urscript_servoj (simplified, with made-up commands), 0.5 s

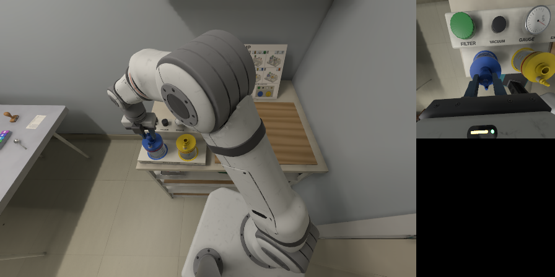R joints -71 32 95 0 54 52, 244 530 171, 0 -1 -100, 33 -95 1, 30. Torso joints 530. Base. Head 20 57. Camera -11 174 717, 51 19 -84, 35 -94 0
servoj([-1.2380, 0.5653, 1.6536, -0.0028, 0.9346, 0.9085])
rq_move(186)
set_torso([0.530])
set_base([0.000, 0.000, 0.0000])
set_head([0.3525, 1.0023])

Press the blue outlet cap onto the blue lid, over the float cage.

servoj([-1.2376, 0.5853, 1.6668, -0.0028, 0.9002, 0.9082])
rq_move(254)
